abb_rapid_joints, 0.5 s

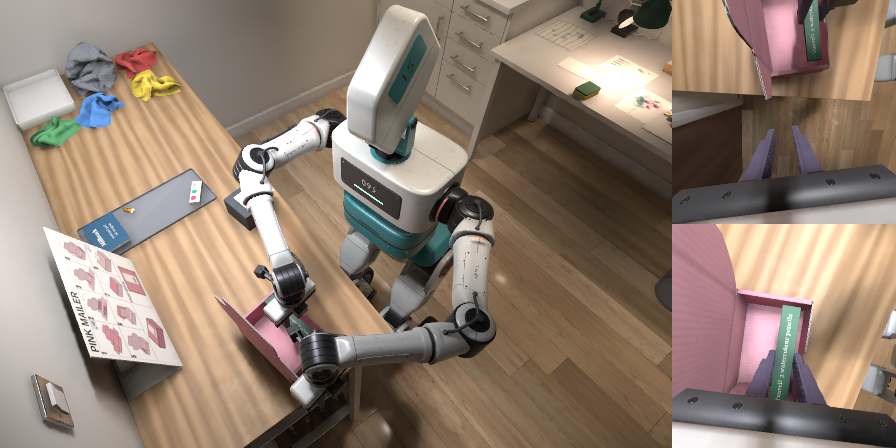R joints 109 -4 -112 70 -67 84 156, 475 26 98, 0 -14 -99, -100 -2 0, 31. L joints 98 35 -82 70 -88 104 -53, 559 246 181, 0 0 -100, -100 -2 0, 30. Torso joints 299. Base. Camera 701 454 1157, -41 -43 -81, -70 72 -3
T_ROB_R: MoveAbsJ [109.1,-3.9,-111.8,69.9,-66.6,83.5,156.0], vmax, fine, tool0;
T_ROB_R: g_MoveTo 31.1;
T_ROB_L: MoveAbsJ [98.4,34.6,-82.3,69.6,-87.5,104.2,-53.0], vmax, fine, tool0;
T_ROB_L: g_MoveTo 30.0;
Set_torso [298.9];
Set_base [0.0,0.0,0.0];

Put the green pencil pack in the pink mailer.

T_ROB_R: MoveAbsJ [101.6,-5.8,-116.5,69.1,-70.9,76.8,157.6], vmax, fine, tool0;
T_ROB_R: g_MoveTo 41.1;
T_ROB_L: MoveAbsJ [98.4,34.6,-82.3,69.7,-87.5,104.2,-53.0], vmax, fine, tool0;
